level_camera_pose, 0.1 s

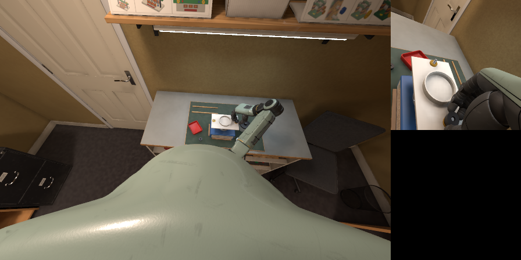R 281 737 471, 0 100 0, -67 0 74, 21, tips 20 36 149, 31 77 150, 8 74 149, -14 51 68. Camera 915, 0 88 47, 100 0 0
R570684368500600500433500574021t500500500i500500500m500500500r500500500

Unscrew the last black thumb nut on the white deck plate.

R570684367501600500464500593023t500499500i500502500m500502500
